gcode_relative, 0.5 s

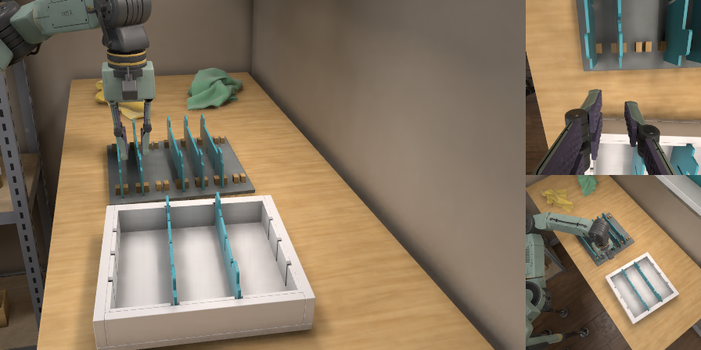R 612 -101 987, 0 0 -100, 95 -30 0, 24. Camera 348 -966 1379, 47 76 -45, 86 -51 4

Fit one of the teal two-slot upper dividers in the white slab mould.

G91 G1 X12.3 Y115.4 Z-10.5 A0.0 B-0.2 C1.5 S24.0
